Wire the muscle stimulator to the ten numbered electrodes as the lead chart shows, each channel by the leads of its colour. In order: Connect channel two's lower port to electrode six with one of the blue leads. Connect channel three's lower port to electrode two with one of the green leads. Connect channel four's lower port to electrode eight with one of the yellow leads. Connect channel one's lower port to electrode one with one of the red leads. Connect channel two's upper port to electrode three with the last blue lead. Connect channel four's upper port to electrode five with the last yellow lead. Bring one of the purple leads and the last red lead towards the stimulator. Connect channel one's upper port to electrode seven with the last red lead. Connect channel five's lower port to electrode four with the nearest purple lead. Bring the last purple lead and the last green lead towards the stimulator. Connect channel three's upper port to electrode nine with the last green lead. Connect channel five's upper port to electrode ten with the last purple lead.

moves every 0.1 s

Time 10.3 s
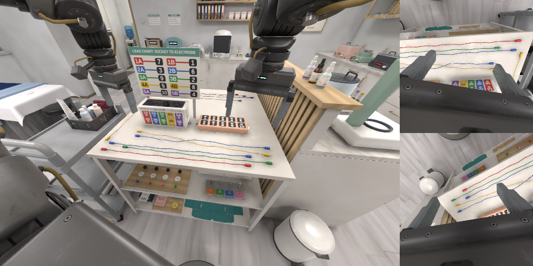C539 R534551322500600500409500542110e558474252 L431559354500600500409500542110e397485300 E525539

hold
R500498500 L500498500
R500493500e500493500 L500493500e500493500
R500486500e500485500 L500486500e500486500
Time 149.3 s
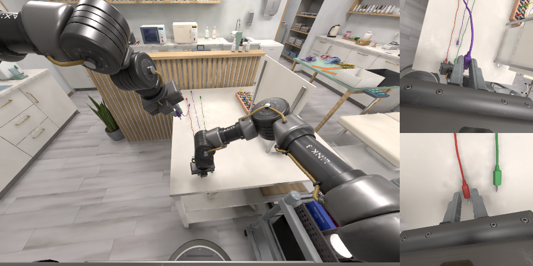C545 R503668336497598520598500518021e555565325 L480571346529582549589458519012e400506306 E500545

R500510502 L489447494511498495500
R500507501500500500479 L489448494511498495500
R500503501 L490451495511498495500
R500499500 L491455495510498496500
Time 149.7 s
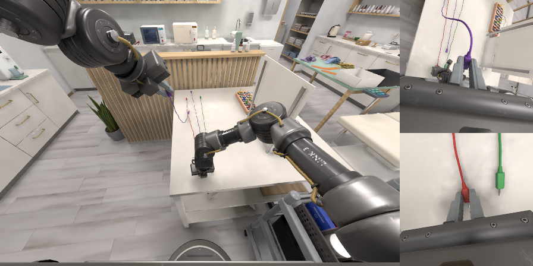C545 R502672337497598520598499518012e554567325 L475549344533571562585449513012e392498296 E500545

R500487500500500501500 L491458496509499496500e488486477
R501474500501501501500 L492458496508499496500
R503461500502502503500 L492459496508499496500
R504452500504502504500e516463504 L493461495508498497500
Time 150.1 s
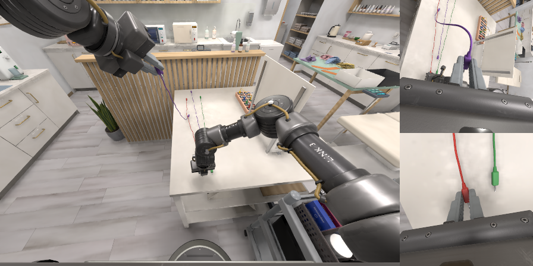C545 R503662337495597522599501517012e557560326 L472532342536561571582443508012e387493286 E500545

R505446500505503505500 L494465496507498497500
R507443500506503506500 L495468497507499497500e493489480
R509443500506503507500 L495470497506499497500e492488477
R509443500506504507500 L494471497506499497500e494490480
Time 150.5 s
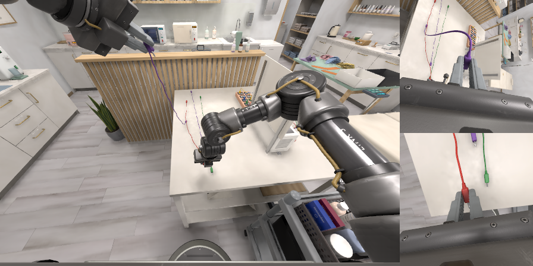C545 R506639337487594531599509514012e566543326 L469518341537552577579439504012e384489278 E500545

R510444500506504507500 L495471497506499498500
R510443501506504507500 L495471497505499498500
R511443501507504507500 L495473498505499498500
R511444500507504507500e524459484 L496475498505500498500
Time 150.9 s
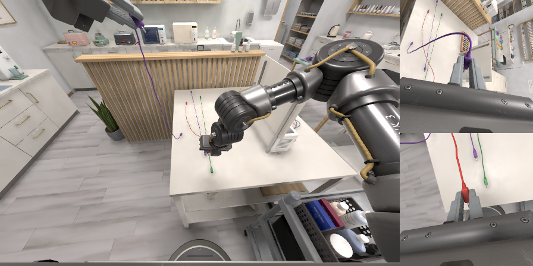C545 R510615337480589540598518509012e577526322 L467506340537545581577436501012e383487273 E500545

R512444500507504507500e525459481 L496476498505500498500
R512444500507504508500e527462479 L496477497504499498500
R512444500507504508500e528465477 L497479498503499498500
R513443500507504508500e528467474 L498481498503499498500
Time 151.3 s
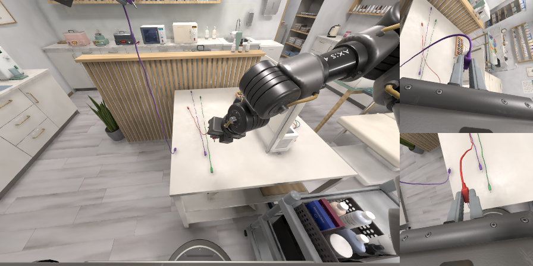C545 R515591337473582551596529506012e589510313 L465497339538540584575434497012e382485270 E500545

R513443501507504508500e528471472 L499484499503499499500
R513443501508504508500e528474471 L498485499503500499500
R513443501508504508500e528476469 L498486499502500499500
R512443500508504508500e527478468 L498487499502500499500
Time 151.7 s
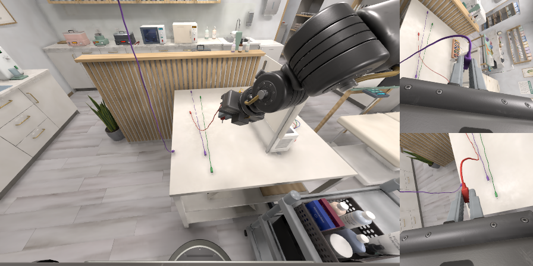C545 R520567338467572561592539504012e601498301 L464490339538536585574433495012e382484268 E500545

R512446500507504508500e524482470 L499490499
R512448500507504507500 L499491499501500500500
R511451501506504507500 L499492500
R510455501506504506500 L499494500
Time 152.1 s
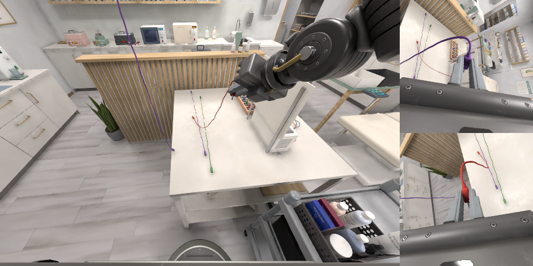C545 R525545338463562570587548503012e610492289 L464487338538535586574433494012e382484268 E500545

R510456501506503506500 L499494500
R510457501506503506500 L499493499
R509460500505503505500e512494480 L499484499
R507464500504503505500e508493482 L499475498
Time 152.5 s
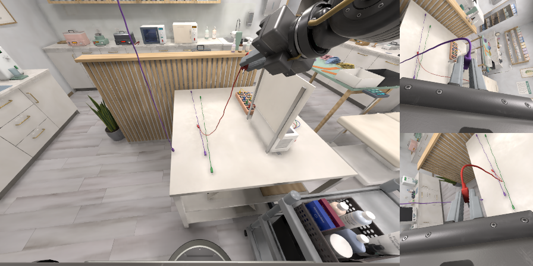C545 R530527338462553576583555503012e616489281 L464483338538535586574433494012e383483266 E500545

R507468500504502504500e507495485 L499473498
R506469500504502504500 L499477499
R506470500504502504500 L499487500
R506470501504502504500
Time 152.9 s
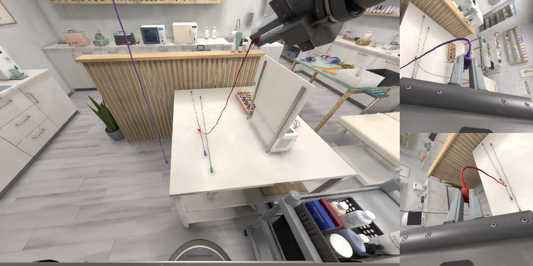C545 R532514338461546580580560504012e619487275 L463473338538535586574433494012e386479265 E500545

R505472501504502504500
R505473500503502503500
R505474500503502503500 L500499500
R504476500503501503500
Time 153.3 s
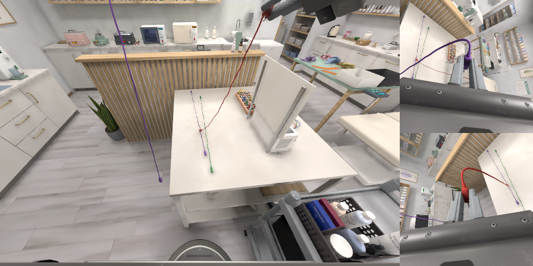C545 R535503338461541583577564504012e620486272 L463473338538535586574433494012e386479264 E500545

R504478499503501502500
R504480500502501502500e500495491
R503482500502501502500
R502483500502501502500
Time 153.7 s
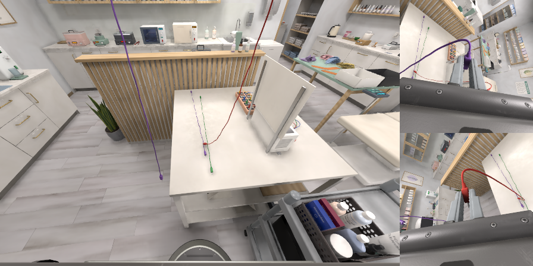C545 R536494338461537584575566505012e620485269 L463473338538535586574433494012e386479264 E500545

R502485500
R501487500501501501500
R501489500501501501500
R501490500
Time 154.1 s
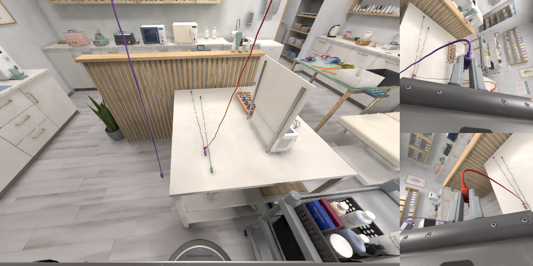C545 R537488338462535585574567506012e619484268 L463473338538535586574433494012e386479264 E500545

R501492499501500501500
R501493499
R502493500
R501492500 L500500500
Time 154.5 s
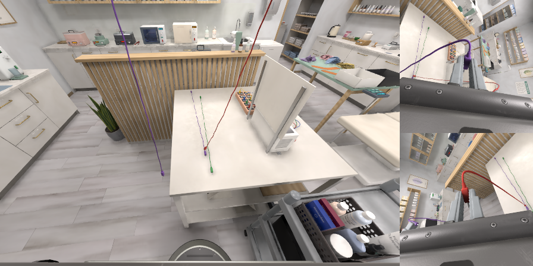C545 R537485338461534586573568506012e619483267 L463473338538535586574433494012e386479265 E500545

R501484500
R502475500
R502473500
R501478499
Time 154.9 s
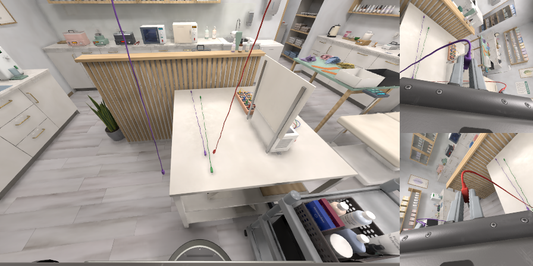C545 R538477338461534586573568506012e617481266 L463473338538535586574433494012e386479264 E500545

R500486499
hold
hold
hold
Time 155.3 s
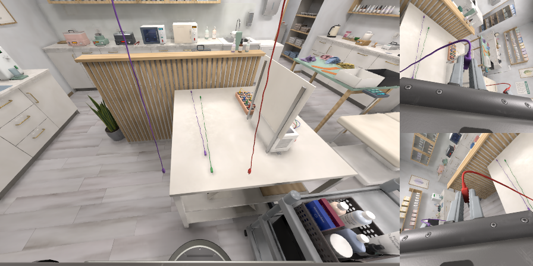C545 R538473338461534586573568506012e616479265 L463473338538535586574433494012e386479265 E500545

hold
R500500500
B497500504
B491500511
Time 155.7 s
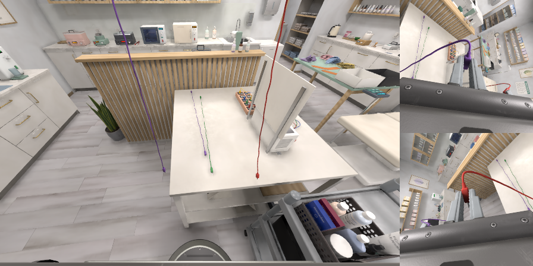C545 R538473338461534586573568506012e615480265 L463473338538535586574433494012e386479264 E500545

B483500521
B476499531
L498498493 B469499540
R497498494 L497498493 B461498547
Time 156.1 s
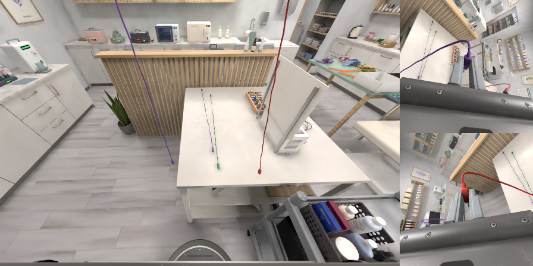C545 R538474338461534586573568506012e615480264 L463474338538535586574433494012e386479264 E500545

B456498554
L500499497501499500500 B450497562
R501499498 B445497568
R500499497 B443496571
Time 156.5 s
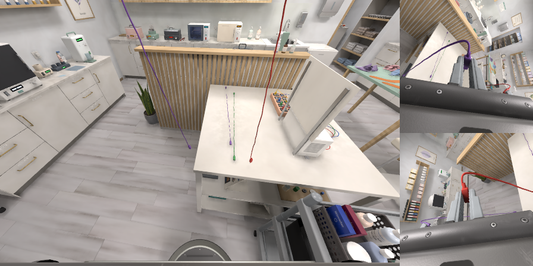C545 R538474338461534586573568506012e616479265 L463474338538534586574432495012e386479264 E500545

L500498496500500500500 B440496575
L500499498 B436495579
R501499498 B436495579
B436495580
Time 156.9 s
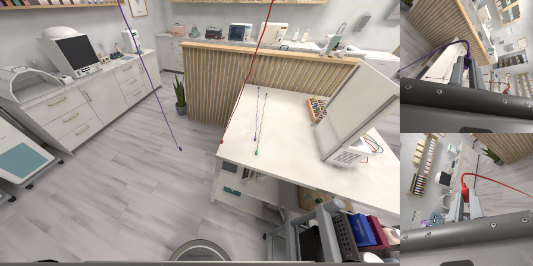C545 R537474338462534586573568506012e616479265 L462474338538534586573432495012e386479264 E500545

B437495577
B438495576
B441496572
B444496568
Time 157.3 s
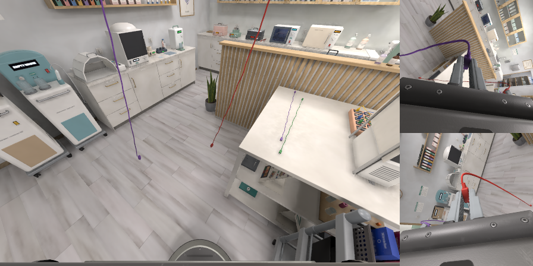C545 R537473338462534586573568506012e616479266 L462473338538534586573432495012e386480264 E500545

B449496564
L502500501 B454497557
R502501502 B459498548
B466498541
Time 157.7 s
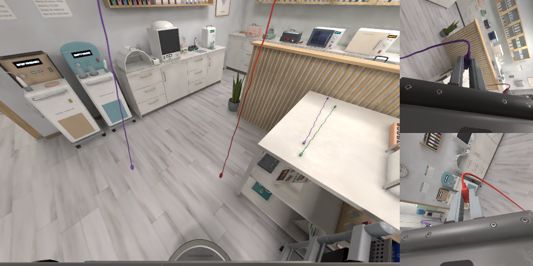C545 R537473338462534586574567506012e616479266 L463473338538534586573432495012e386480265 E500545

B474498534
R503501504 L503501504 B480499524
B487499514
L502501504
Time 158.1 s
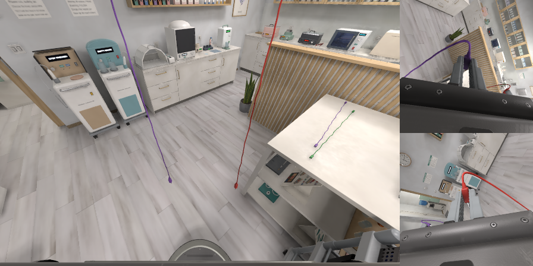C545 R538473338462534586573568506012e616480266 L463473338538534586573432495012e386479265 E500545

R502501503 B497499504
B493499507
B486499510
B480499511
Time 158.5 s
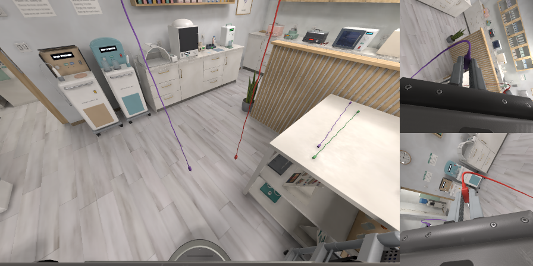C546 R538474338461535585573568506012e615479264 L463474338537535586574433495012e386479263 E500545

B474499511
B469499512
B463499515
B458499517
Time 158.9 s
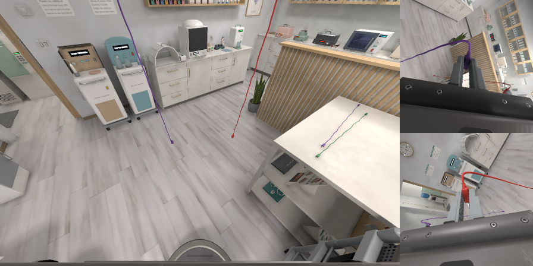C545 R538473338461534586573568506012e616480265 L463473338538534586573432495012e386479264 E500545

B453499520
R499499497 B449499523
B445499526
B441499528
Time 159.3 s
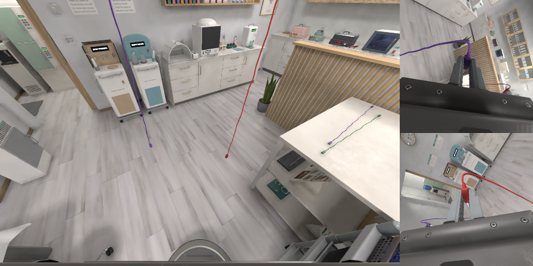C545 R538474338461534586573568506012e615479265 L463474338538534586574432495012e386479264 E500545

B438499531
L501499499 B434498533
B432498535
B431498535
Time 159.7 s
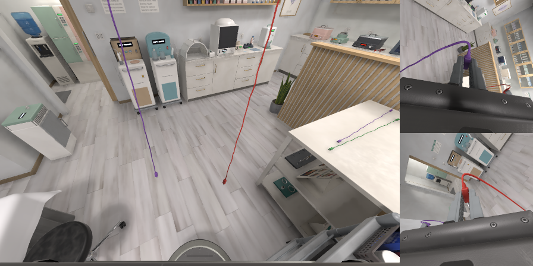C545 R538473338461534586573568506012e616479265 L463473338538534586574432495012e386479264 E500545

B429498537
L500500499 B428498538
B427498539
B428498539
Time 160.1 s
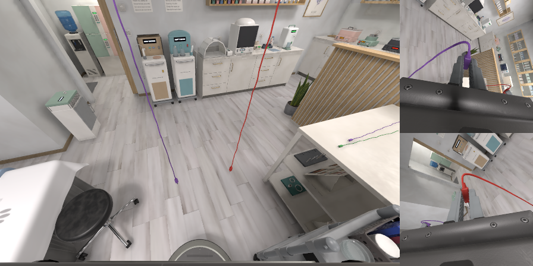C545 R538473338461534586573568506012e616480265 L463473338538534586573432495012e386479264 E500545

R501500500 B428498539
B428498540
B430498539
B432498538
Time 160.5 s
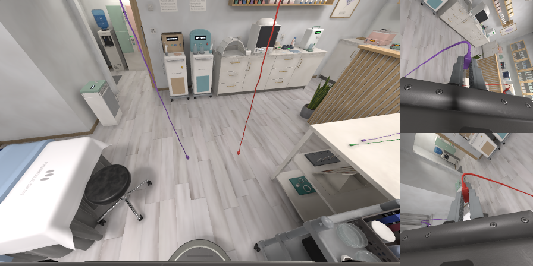C545 R538473338461534586573568506012e616480265 L463473338538534586573432495012e386479264 E500545

B434498536
B436498535
B440498533
B444498531
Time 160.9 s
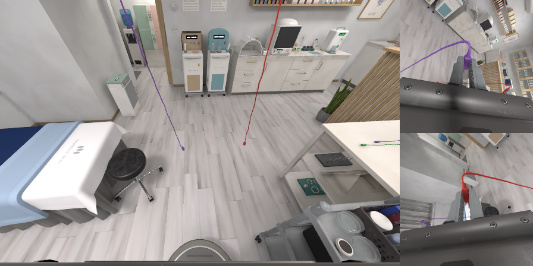C545 R538473338461534586573568506012e616480266 L463473338538534586573432495012e386479265 E500545

B447498528
B451499526
B456499523
B462499521
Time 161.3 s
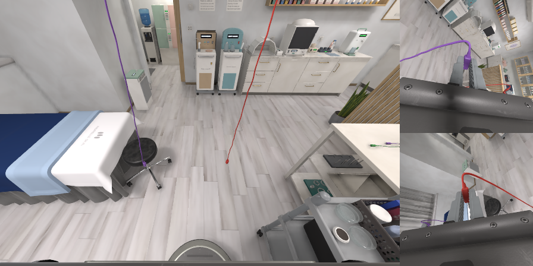C545 R538473338461534586573568506012e615480266 L463473338538534586574432495012e386479265 E500545

L501500502 B467499518
R502501503 L502501504 B472499515
B477499512
B483499508
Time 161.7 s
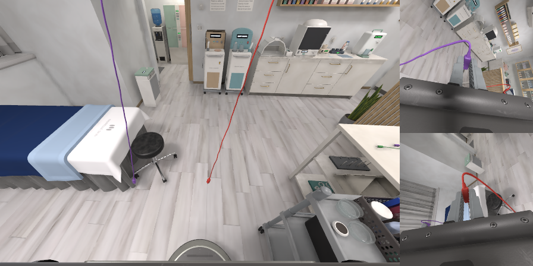C545 R538473338461534586573568506012e616480266 L463473338538534586574432495012e386479265 E500545

B489500505
hold
B496500505
B490499511
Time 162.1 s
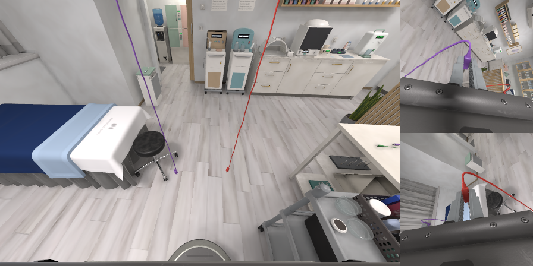C545 R538473338461534586573568506012e615480265 L463473338538534586574433495012e386479265 E500545

L499500500500501500500 B482499517
B474499521
R497496490 L497496489 B466499525
B458499531
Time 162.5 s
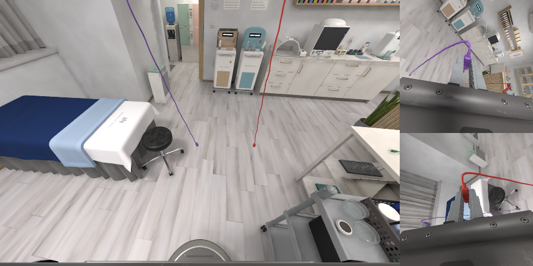C545 R538474338461534586573568506012e616480264 L463474338538534586574432494012e386479264 E500545

L500498495 B452498537
R501500499 L501500500500499500500 B446498544
B442497546
B437497550
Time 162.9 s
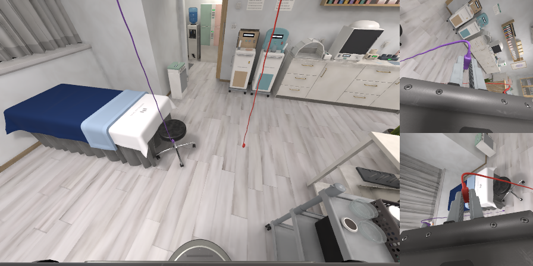C545 R538474338461534586573568506012e615479265 L463474338538534586573432495012e386479264 E500545

B434497553
R500498496 B432496555
B431496557
B430496556
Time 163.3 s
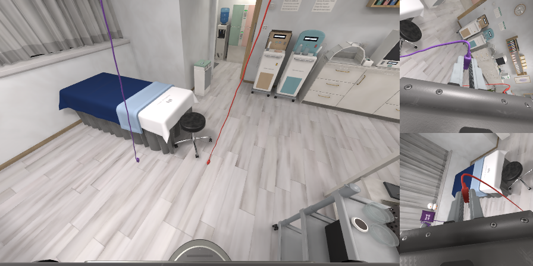C545 R537473338462534586574568506012e616479266 L463473338538534586573432495012e386479265 E500545

L502500500 B431496555
B433496554
B436497551
B439497547
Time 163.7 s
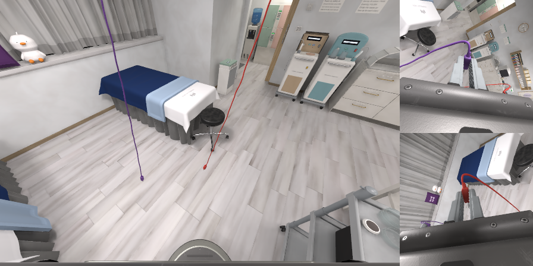C545 R538473338462534586573568506012e616479266 L463473338538534586573432495012e386480265 E500545

B444498544
L502500501 B451498539
B456498535
R502502504 B463499529
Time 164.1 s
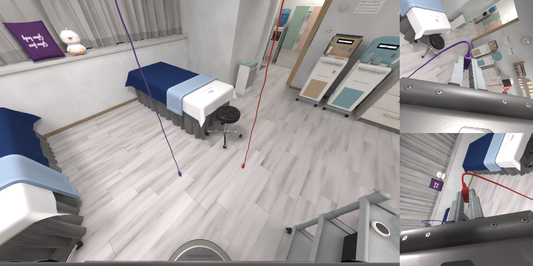C545 R538473338462534586573568506012e615480266 L463473338538534586573432494012e386480265 E500545

B470499521
R502501502 L502501503 B479499515
R502501503 B487500509
hold
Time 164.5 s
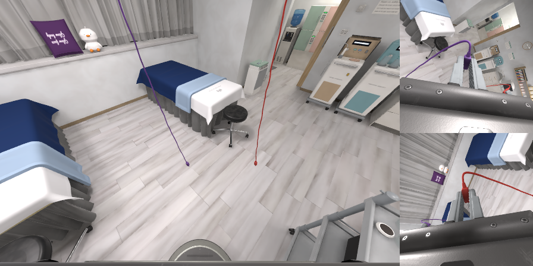C545 R538473338462534586573568506012e616480266 L463473338538534586573432494012e386480266 E500545

hold
hold
hold
R499499498 L499499498
